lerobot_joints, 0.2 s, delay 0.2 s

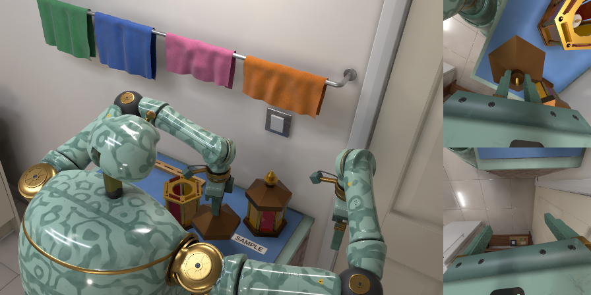R joints 128 76 -98 104 -132 140 -127, 410 -434 273, 0 -1 -100, 98 20 0, 110. L joints 119 -3 -100 93 139 -94 50, 378 -88 190, 0 0 -100, 94 34 0, 26. Torso joints 318. Base. Camera -446 -561 1119, 70 39 -60, 52 -86 4
{"right_j1.pos": 127.7, "right_j2.pos": 76.4, "right_j3.pos": -98.1, "right_j4.pos": 103.8, "right_j5.pos": -132.1, "right_j6.pos": 139.7, "right_j7.pos": -126.6, "right_grip.pos": 100, "left_j1.pos": 119.1, "left_j2.pos": -2.8, "left_j3.pos": -99.9, "left_j4.pos": 93.2, "left_j5.pos": 139.1, "left_j6.pos": -93.9, "left_j7.pos": 50.2, "left_grip.pos": 24, "t1.pos": 318.1, "forward.pos": 0.0, "left.pos": 0.0, "turn_left.pos": 0.0}

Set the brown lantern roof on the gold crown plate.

{"right_j1.pos": 127.7, "right_j2.pos": 76.4, "right_j3.pos": -98.1, "right_j4.pos": 103.8, "right_j5.pos": -132.1, "right_j6.pos": 139.8, "right_j7.pos": -126.6, "right_grip.pos": 100, "left_j1.pos": 120.5, "left_j2.pos": 12.3, "left_j3.pos": -95.5, "left_j4.pos": 99.1, "left_j5.pos": 144.8, "left_j6.pos": -104.4, "left_j7.pos": 33.1, "left_grip.pos": 14, "t1.pos": 318.1, "forward.pos": 0.0, "left.pos": 0.0, "turn_left.pos": 0.0}
